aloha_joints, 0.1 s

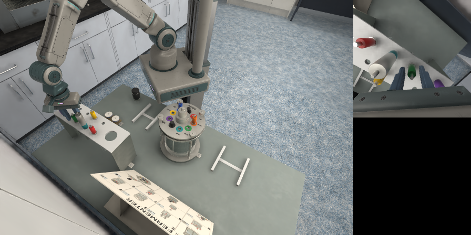R joints -8 41 26 96 -22 49 -32, 546 242 238, 0 0 -100, 97 -25 0, 32. Torso joints 590. Base. Camera 343 852 840, -26 -58 -77, -93 38 3
[-0.144, 0.709, 0.449, 1.674, -0.386, 0.847, -0.559, 0.29, 0.590, 0.000, 0.000, 0.000]

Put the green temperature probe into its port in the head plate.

[-0.145, 0.708, 0.449, 1.676, -0.386, 0.845, -0.558, 0.00, 0.590, 0.000, 0.000, 0.000]
